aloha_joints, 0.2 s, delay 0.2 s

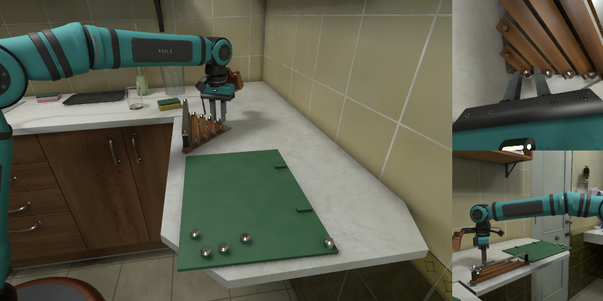R joints -10 17 80 0 83 -26, 820 141 946, 0 0 -100, -59 81 0, 26. Camera 424 -580 1270, 44 75 -49, 85 -52 -3
[-0.183, 0.300, 1.392, 0.000, 1.446, -0.452, 0.23]

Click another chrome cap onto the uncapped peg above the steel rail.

[-0.147, 0.251, 1.401, 0.001, 1.485, -0.488, 0.23]
